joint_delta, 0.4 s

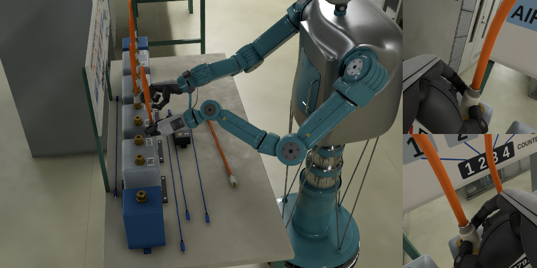R joints 49 7 -45 78 -11 -54 119, 688 -33 255, 61 61 -51, 71 -71 1, 7, tips 17 31 107, 19 61 109, 7 45 63. L joints 45 12 -38 83 -10 -52 110, 688 84 254, 62 -58 -53, -71 -70 -6, 7, tips 19 -31 106, 18 -61 108, 6 -45 63. Torso joints 339. Base. Camera 676 1297 1204, -10 -77 -63, -99 14 -1

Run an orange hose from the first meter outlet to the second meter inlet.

R564436510297471626533493t501515492i503481487m500500500 L568444491309448619540493t499484492i504518488m500500500 B500500500
